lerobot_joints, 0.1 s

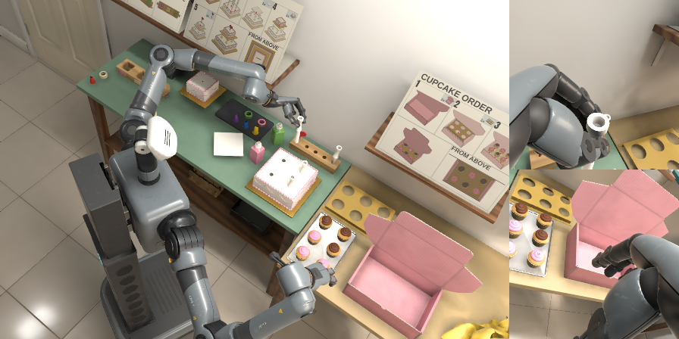R joints -20 68 71 104 -95 106 170, 329 -509 318, 0 0 -100, 100 0 0, 96, tips 17 -13 122, 29 106 123, 6 107 125, -18 107 121. L joints 106 70 -91 94 -92 35 -89, 655 32 320, 23 -71 -67, -95 -30 -1, 10, tips 17 -32 124, 24 -58 125, 6 -60 125, -14 -42 56. Torso joints 573. Base. Camera -193 -824 1632, 36 46 -81, 86 -50 10
{"right_j1.pos": -19.5, "right_j2.pos": 68.0, "right_j3.pos": 71.0, "right_j4.pos": 103.7, "right_j5.pos": -94.7, "right_j6.pos": 106.2, "right_j7.pos": 169.9, "right_grip.pos": 100, "right_thumb_x.pos": 16.8, "right_thumb_y.pos": -12.7, "right_thumb_z.pos": 121.9, "right_index_x.pos": 29.1, "right_index_y.pos": 106.0, "right_index_z.pos": 123.5, "right_middle_x.pos": 5.6, "right_middle_y.pos": 107.0, "right_middle_z.pos": 124.6, "right_ring_x.pos": -18.0, "right_ring_y.pos": 106.8, "right_ring_z.pos": 121.1, "left_j1.pos": 106.1, "left_j2.pos": 70.0, "left_j3.pos": -91.0, "left_j4.pos": 94.1, "left_j5.pos": -91.6, "left_j6.pos": 35.1, "left_j7.pos": -89.0, "left_grip.pos": 11, "left_thumb_x.pos": 16.5, "left_thumb_y.pos": -32.3, "left_thumb_z.pos": 123.6, "left_index_x.pos": 24.4, "left_index_y.pos": -57.6, "left_index_z.pos": 124.6, "left_middle_x.pos": 5.6, "left_middle_y.pos": -60.5, "left_middle_z.pos": 124.5, "left_ring_x.pos": -13.5, "left_ring_y.pos": -42.4, "left_ring_z.pos": 56.4, "t1.pos": 572.5, "forward.pos": 0.0, "left.pos": 0.0, "turn_left.pos": 0.0}

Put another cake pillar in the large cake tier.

{"right_j1.pos": -19.6, "right_j2.pos": 68.0, "right_j3.pos": 70.8, "right_j4.pos": 103.7, "right_j5.pos": -94.8, "right_j6.pos": 106.1, "right_j7.pos": 169.8, "right_grip.pos": 100, "right_thumb_x.pos": 16.8, "right_thumb_y.pos": -12.7, "right_thumb_z.pos": 121.9, "right_index_x.pos": 29.1, "right_index_y.pos": 105.9, "right_index_z.pos": 123.5, "right_middle_x.pos": 5.6, "right_middle_y.pos": 107.0, "right_middle_z.pos": 124.6, "right_ring_x.pos": -18.0, "right_ring_y.pos": 106.8, "right_ring_z.pos": 121.1, "left_j1.pos": 105.1, "left_j2.pos": 73.0, "left_j3.pos": -94.3, "left_j4.pos": 99.6, "left_j5.pos": -97.4, "left_j6.pos": 31.5, "left_j7.pos": -83.5, "left_grip.pos": 0, "left_thumb_x.pos": 17.5, "left_thumb_y.pos": -42.8, "left_thumb_z.pos": 120.8, "left_index_x.pos": 24.5, "left_index_y.pos": -52.9, "left_index_z.pos": 123.1, "left_middle_x.pos": 5.6, "left_middle_y.pos": -55.9, "left_middle_z.pos": 122.7, "left_ring_x.pos": -13.4, "left_ring_y.pos": -42.4, "left_ring_z.pos": 56.4, "t1.pos": 572.9, "forward.pos": 0.0, "left.pos": 0.0, "turn_left.pos": 0.0}
